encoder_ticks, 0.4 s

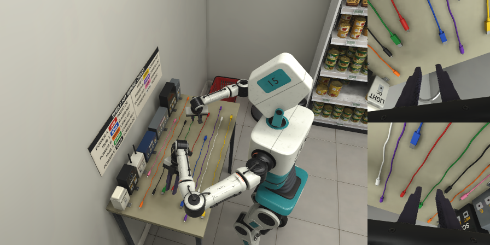R joints 87 5 -85 69 62 -104 113, 578 -75 116, 27 -34 -90, 79 61 1, 32. L joints 87 67 -85 115 72 -112 134, 405 423 124, 0 44 -90, -100 0 0, 32. Torso joints 373. Base. Camera -165 981 1431, 43 -54 -72, -82 -57 -6
3039,2104,1081,2838,2750,863,3334,32,3043,2810,1076,3357,2862,778,3577,32,373,0,0,2048

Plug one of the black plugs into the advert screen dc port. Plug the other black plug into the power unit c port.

3010,2051,1116,2730,2765,838,3450,32,3006,2859,1092,3300,2903,813,3666,32,373,0,0,2048
